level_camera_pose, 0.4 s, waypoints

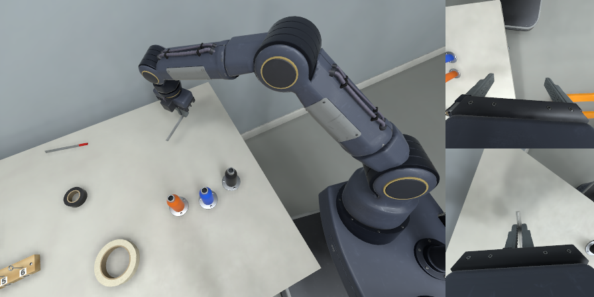R -159 570 443, 7 99 13, 88 0 -48, 9. L 46 398 -172, 0 100 0, 25 0 -97, 110. Base. Camera 655, -4 88 47, 100 4 0
R460643361507599513588500452009 L512599207500600500525500403110 B500500500

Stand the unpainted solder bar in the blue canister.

R463627354510591540597500476007
